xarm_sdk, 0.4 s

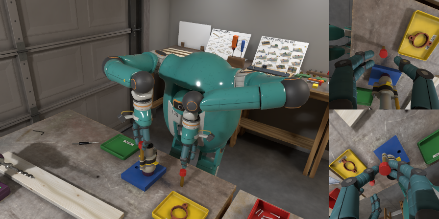R 494 29 187, -1 -1 -100, -54 -84 1, 18, tips 0 -18 145, 12 17 147, -12 17 147. L 410 171 130, 0 0 -100, 98 21 0, 41, tips 0 30 145, 12 -29 147, -12 -29 147. Base. Camera 1101 511 721, -75 -48 -45, -56 83 4
right.set_servo_cartesian([493.6, 29.2, 187.0, 179.5, 0.0, -32.6])
right.set_gripper_position(122)
right.move_thumb(0.0, -18.2, 145.3)
right.move_index(11.5, 17.3, 146.7)
right.move_middle(-11.5, 16.8, 146.8)
left.set_servo_cartesian([410.2, 171.0, 129.9, -180.0, 0.1, 102.2])
left.set_gripper_position(280)
left.move_thumb(0.0, 29.8, 145.5)
left.move_index(11.5, -28.9, 146.7)
left.move_middle(-11.5, -28.6, 146.7)
base.move(0.0, 0.0, 0.0)

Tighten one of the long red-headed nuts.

right.set_servo_cartesian([495.0, 28.4, 186.4, 179.5, 0.1, -61.0])
right.set_gripper_position(2)
right.move_thumb(0.0, -0.8, 136.8)
right.move_index(11.5, 3.8, 141.2)
right.move_middle(-11.5, 1.3, 140.6)
left.set_servo_cartesian([410.5, 171.2, 129.9, -180.0, 0.2, 102.2])
left.set_gripper_position(281)
left.move_thumb(0.0, 30.1, 145.6)
left.move_index(11.5, -28.5, 146.6)
left.move_middle(-11.5, -28.9, 146.6)
base.move(0.0, -0.1, 0.0)
